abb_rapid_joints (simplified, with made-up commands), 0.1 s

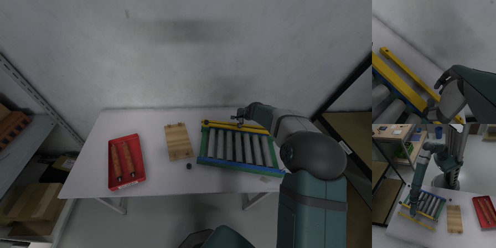R joints -39 47 78 19 -1, 598 446 102, 0 -1 -100, 77 64 -1, 15, tips 17 25 106, 17 68 108, 6 43 74. Torso joints 543. Base. Head 48 49. Camera -8 231 742, 44 49 -75, 74 -67 0
MoveAbsJ [-38.5,46.8,77.6,18.8,-1.2], v10, fine, tool0;
g_MoveTo 15.2;
Set_thumb [17.4,25.2,106.2];
Set_index [17.1,67.9,107.6];
Set_middle [6.3,43.1,73.8];
Set_torso [543.0];
Set_base [0.0,0.0,0.0];
Set_head [47.9,48.9];

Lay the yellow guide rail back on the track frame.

MoveAbsJ [-38.2,56.8,62.5,23.4,-1.4], v800, fine, tool0;
g_MoveTo 15.1;
Set_thumb [17.1,25.2,106.1];
Set_index [17.1,68.4,107.7];
Set_middle [6.3,43.2,73.6];
Set_base [0.1,0.0,0.0];
